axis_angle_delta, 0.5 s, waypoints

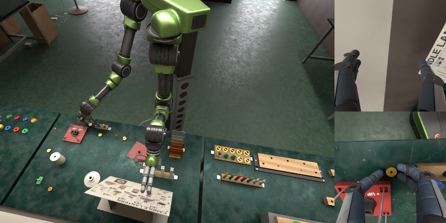R 588 -44 20, 0 0 -100, -87 49 0, 30, tips 0 -24 146, 12 23 146, -12 23 146. L 339 665 410, 49 86 -14, -8 -12 -99, 126, tips 0 75 145, 12 -74 147, -12 -74 147. Base. Camera 344 823 1176, -25 -52 -81, -92 40 3

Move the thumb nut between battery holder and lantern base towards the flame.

right position: 0.0 0.0 -0.5; rotation: -0.06 -0.12 -0.99 0.1; gripper: 2.3; thumb: 0.0 0.5 0.0; index: 0.0 -0.4 0.0; middle: 0.0 -0.4 0.0
left position: 0.0 0.0 0.0
